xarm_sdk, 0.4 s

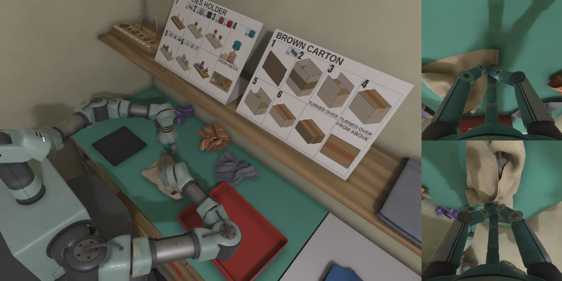R 466 21 82, 21 60 -78, -86 48 14, 0, tips 0 -6 146, 8 -1 147, -3 7 147. L 584 146 40, 0 -8 -100, 91 42 -3, 0, tips 0 3 145, 8 -3 148, -6 -3 148. Base. Camera 47 -579 1043, 53 46 -71, 70 -71 6
right.set_servo_cartesian([466.4, 20.9, 81.5, 170.0, 38.1, -125.5])
right.set_gripper_position(0)
right.move_thumb(0.0, -5.8, 146.5)
right.move_index(8.2, -0.8, 147.5)
right.move_middle(-3.1, 6.8, 147.1)
left.set_servo_cartesian([583.7, 145.7, 39.6, -178.3, 4.1, 114.7])
left.set_gripper_position(0)
left.move_thumb(0.0, 3.3, 145.4)
left.move_index(7.8, -2.7, 147.6)
left.move_middle(-6.3, -3.5, 148.3)
base.move(0.0, 0.0, 0.0)

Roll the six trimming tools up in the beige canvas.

right.set_servo_cartesian([466.7, 21.0, 81.7, 170.1, 38.1, -125.5])
right.set_gripper_position(240)
right.move_thumb(0.0, 20.8, 127.2)
right.move_index(-27.7, -16.0, 116.4)
right.move_middle(27.3, -15.9, 116.8)
left.set_servo_cartesian([581.7, 145.6, 44.0, -178.2, 4.1, 114.7])
left.set_gripper_position(239)
left.move_thumb(0.0, -20.4, 128.2)
left.move_index(-26.3, 15.4, 117.5)
left.move_middle(28.7, 16.4, 115.6)
base.move(0.1, 0.1, 0.0)
